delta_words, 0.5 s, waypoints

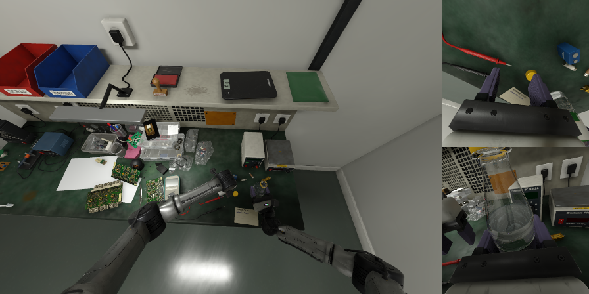R 189 752 194, -22 0 98, 98 0 22, 57. L 24 798 192, 0 100 0, 87 0 49, 55. Base. Head 0 60. Camera 875, 0 87 50, 100 0 0

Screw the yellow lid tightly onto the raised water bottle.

R right 67 up 37 near 2 tipaway 0 close 3 L right 44 down 6 near 1 B500500500
